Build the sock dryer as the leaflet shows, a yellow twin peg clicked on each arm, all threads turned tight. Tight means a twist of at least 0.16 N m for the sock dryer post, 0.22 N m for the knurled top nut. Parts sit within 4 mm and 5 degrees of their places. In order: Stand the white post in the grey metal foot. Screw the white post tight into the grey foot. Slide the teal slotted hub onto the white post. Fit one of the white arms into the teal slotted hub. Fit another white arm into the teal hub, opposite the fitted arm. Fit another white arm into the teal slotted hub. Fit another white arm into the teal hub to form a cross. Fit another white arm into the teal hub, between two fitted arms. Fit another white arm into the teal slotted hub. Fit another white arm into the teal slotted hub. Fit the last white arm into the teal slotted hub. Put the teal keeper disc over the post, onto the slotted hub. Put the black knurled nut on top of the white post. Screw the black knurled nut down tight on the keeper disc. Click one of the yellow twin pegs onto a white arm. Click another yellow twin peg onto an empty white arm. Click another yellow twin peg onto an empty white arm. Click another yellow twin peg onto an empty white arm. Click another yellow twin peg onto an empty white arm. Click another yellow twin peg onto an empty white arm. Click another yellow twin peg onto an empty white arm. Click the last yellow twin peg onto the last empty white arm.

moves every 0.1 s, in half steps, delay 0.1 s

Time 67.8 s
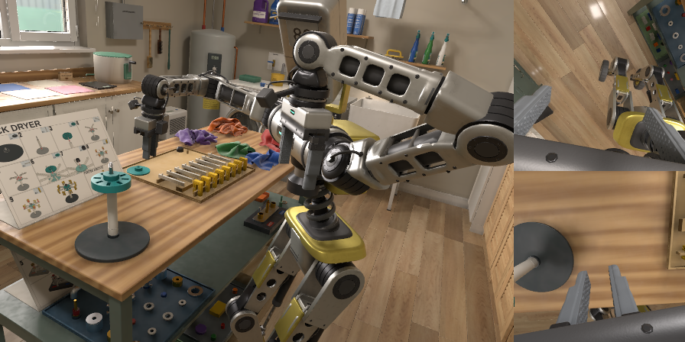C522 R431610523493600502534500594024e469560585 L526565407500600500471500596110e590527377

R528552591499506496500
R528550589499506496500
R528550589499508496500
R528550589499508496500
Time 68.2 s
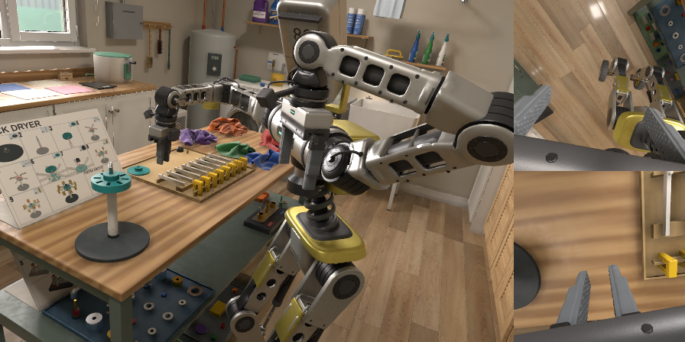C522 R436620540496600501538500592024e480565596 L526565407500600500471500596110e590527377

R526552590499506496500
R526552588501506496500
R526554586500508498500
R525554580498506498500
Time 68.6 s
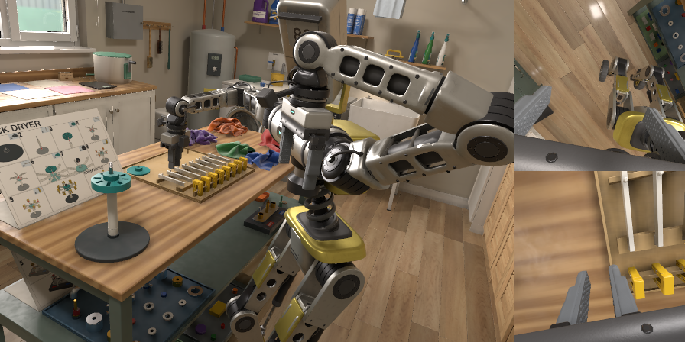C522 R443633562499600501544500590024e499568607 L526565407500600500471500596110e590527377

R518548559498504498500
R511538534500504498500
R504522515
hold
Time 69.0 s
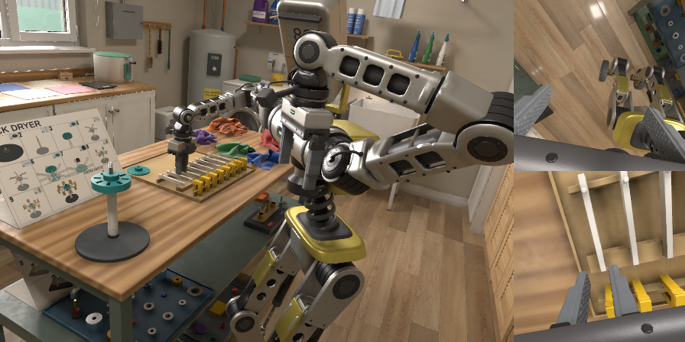C522 R446641571500600500546500589024e504569609 L526565407500600500471500596110e590527377

hold
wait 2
R500524500
R502548500
R502552500
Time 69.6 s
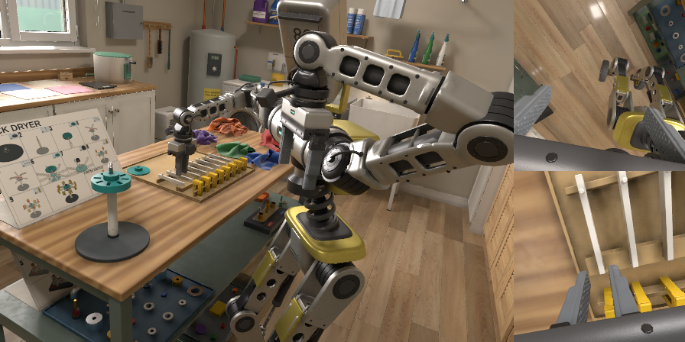C522 R446643571500600500546500589024e504569609 L526565407500600500471500596110e590527377

R500544500
R500526500
hold
hold
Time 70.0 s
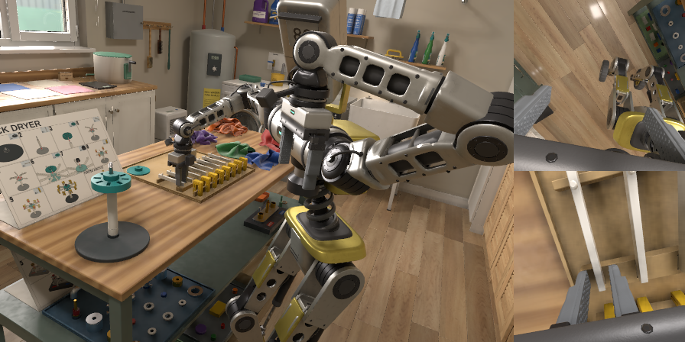C522 R446652571500600500546500589024e501569608 L526565407500600500471500596110e590527377

hold
R500500500500500500476
hold
hold
hold
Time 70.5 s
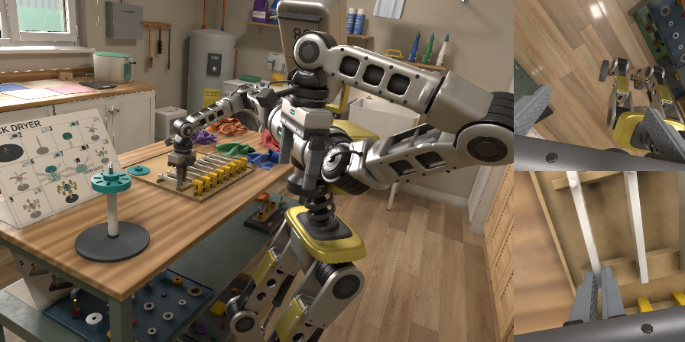C522 R446652571500600500546500589007e501569608 L526565407500600500471500596110e590527377

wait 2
R500476500
R499448496500498500500
R493428479500488500500
R486422458500478500500
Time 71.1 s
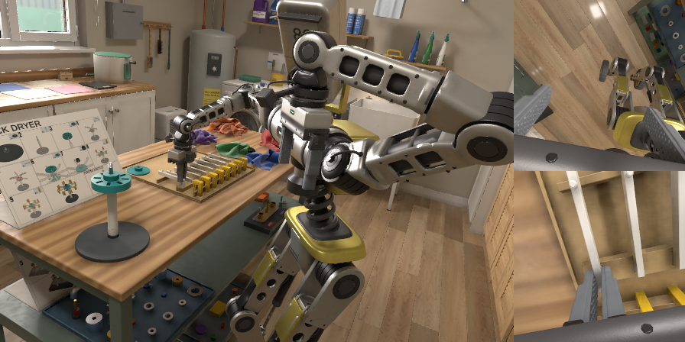C522 R446647571500600500546500589007e503569608 L526565407500600500471500596110e590527377

R477426434500470500500
R471436417500466498500
R468446409500466498500e422488463 Le502500500
R469450407500468500500e421482457
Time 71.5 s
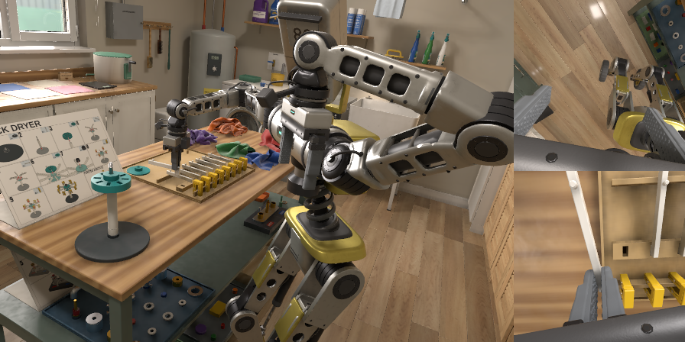C522 R441631558500600500527500596007e495569605 L526565407500600500471500596110e590527377

R467448406500468502500e424480451
R469450405498466500500e425478443
R467450406498466500500
R469450407500466500500
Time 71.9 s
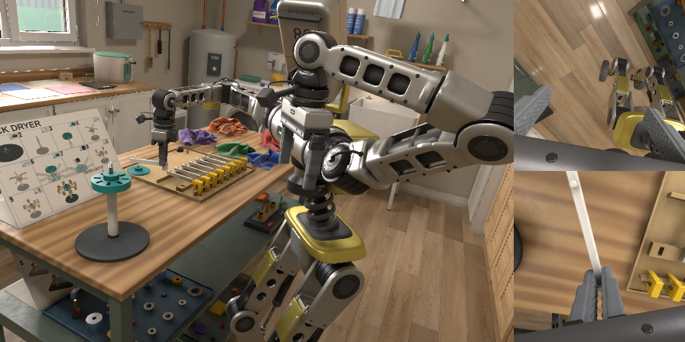C522 R433619535500600500499500600007e474563591 L526565407500600500471500596110e590527377

R469450407500466500500
R467450406500466500500
R467450406500466502500
R469450405498466502500
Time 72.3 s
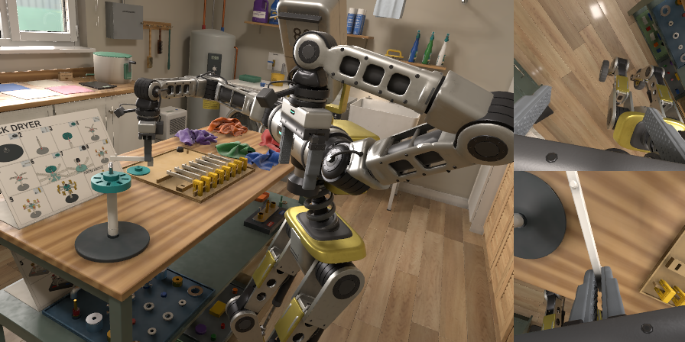C522 R427609517501600500476500597007e464559579 L526565407500600500471500596110e590527377

R469450407498468500500
R467450406500468500500
R467450406500466502500e478468400
R467452405500466502500
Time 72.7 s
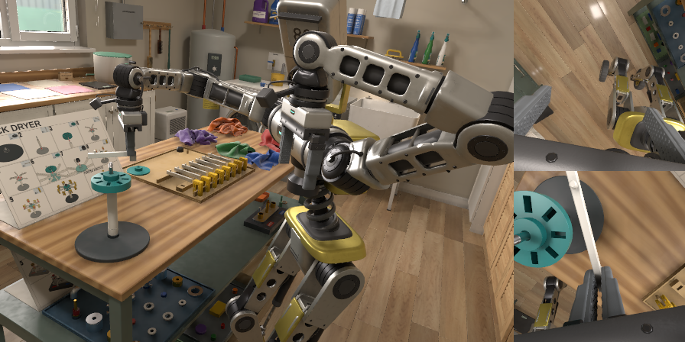C522 R419597494501600500450500587007e454552553 L526565407500600500471500596110e590527377

R467452405500466502500
R469462407500466502500
R471492417500468502500
R477524432500470502500
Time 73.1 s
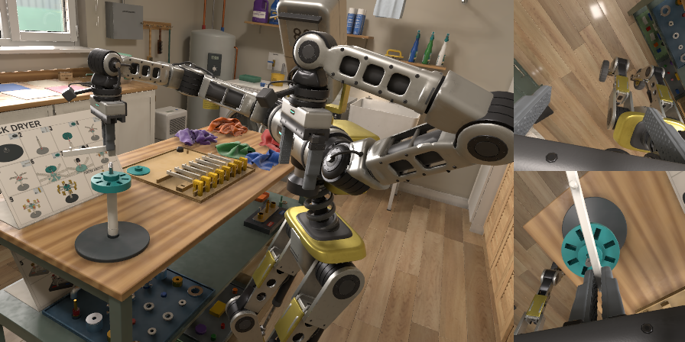C522 R412588474500600500430500571007e454548528 L526565407500600500471500596110e590527377

R485546462500474502500
R491548489500482500500
R496530499498490500500
R500512502
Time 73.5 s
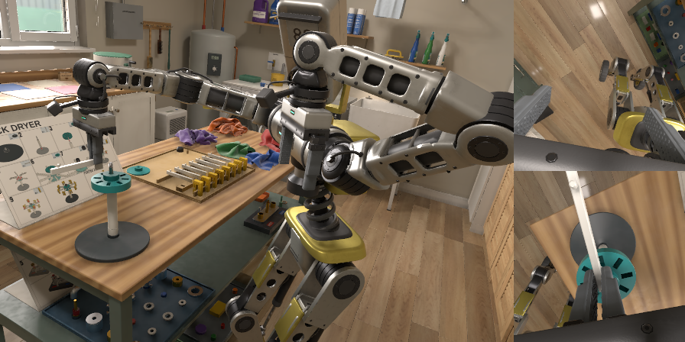C522 R410596467500600501419500559007e454552522 L526565407500600500471500596110e590527377

hold
hold
R498518500500502500500
R498532500
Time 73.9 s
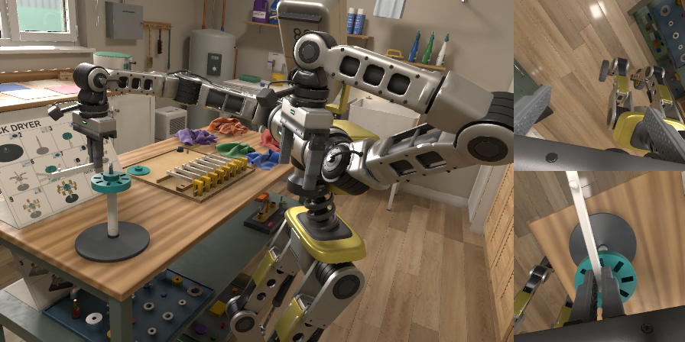C522 R410597467500600500418500558007e454554523 L526565407500600500471500596110e590527377

R500534502
R500524502
R500518500
R500516500
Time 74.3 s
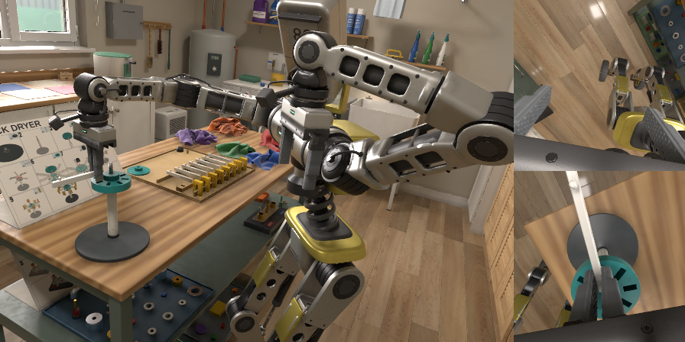C522 R410604467500600500419500558007e453556524 L526565407500600500471500596110e590527377

R500510500
hold
hold
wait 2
R500508500
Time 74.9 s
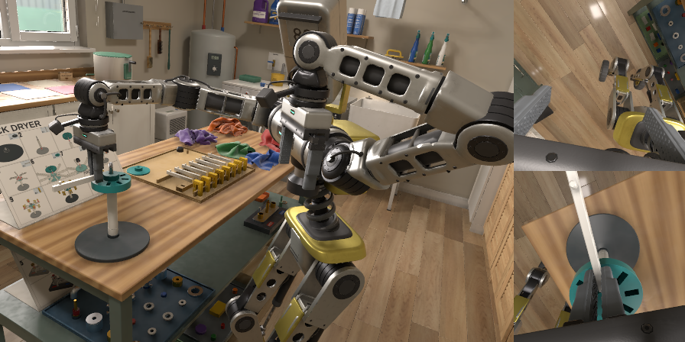C522 R410606467500600500419500558007e453557524 L526565407500600500471500596110e590527377

R500516500500500500510
R500514500
hold
hold
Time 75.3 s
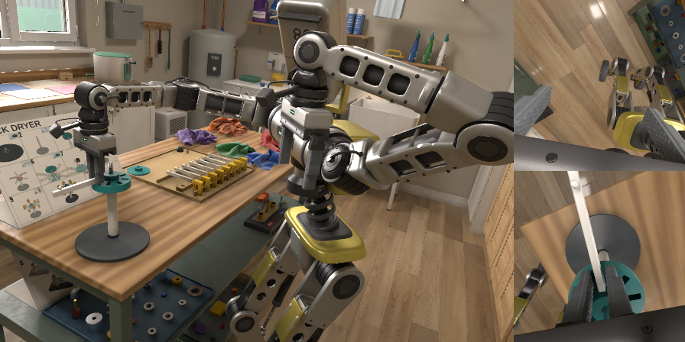C522 R410608467500600500419500558017e453558525 L526565407500600500471500596110e590527377

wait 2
R500478500
R502454502500496500507
R505430511500484500500
R510424528500472500500
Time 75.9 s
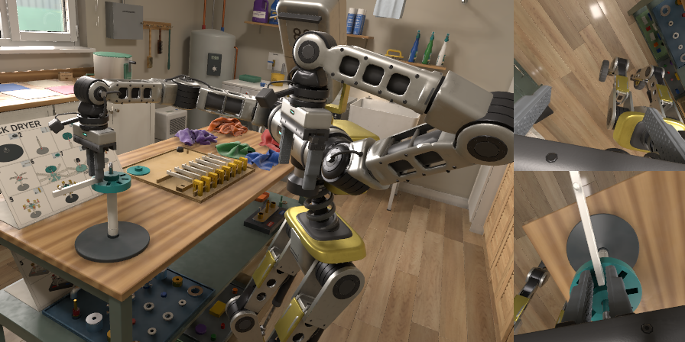C522 R410601467500600500417500556024e453554525 L526565407500600500471500596110e590527377

R520450559500466500500
R531486585500464500500
R533514597500464500500
R535526596500464500500
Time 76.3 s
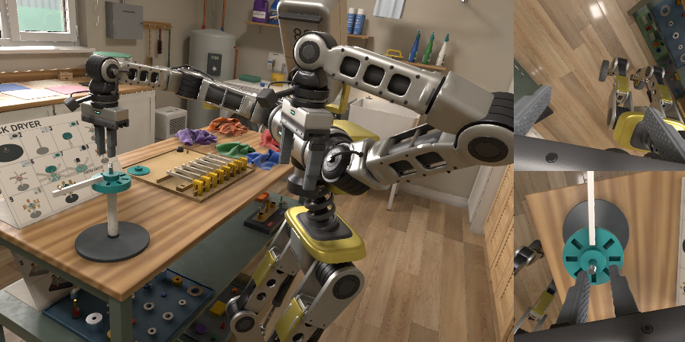C522 R414593478500600500407500537024e453551538 L526565407500600500471500596110e590527377

R535534594500462498500
R535538594500462498500
R533540594500464498500
R533542594502464498500
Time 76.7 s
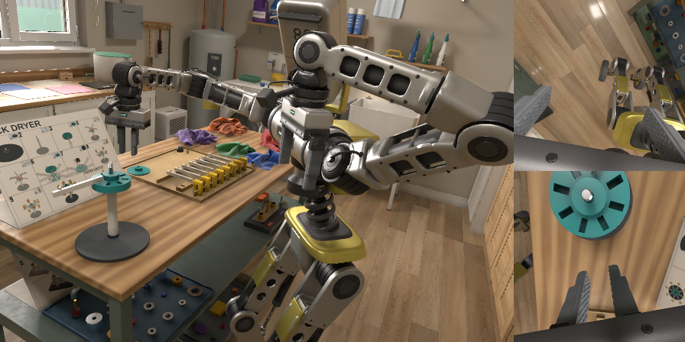C522 R421599499499600499400499510024e456556562 L526565407500600500471500596110e590527377

R534544592502464498500e543518585
R534542592500464498500
R532540591500464498500
R532542591500464500500
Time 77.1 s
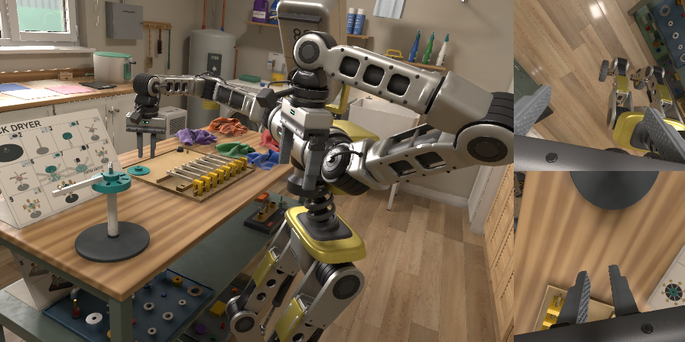C522 R429608519500600500402500483024e465560581 L526565407500600500471500596110e590527377

R532544589500464500500
R534542590500464500500
R534542590500462498500
R532542591502462498500
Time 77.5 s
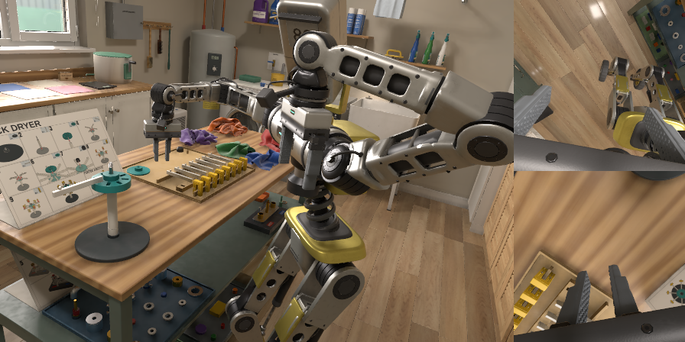C522 R436617538499600499410499457024e480566596 L526565407500600500471500596110e590527377

R532542591502464500500
R532542589500464500500
R534540590500464500500
R532542589500464500500
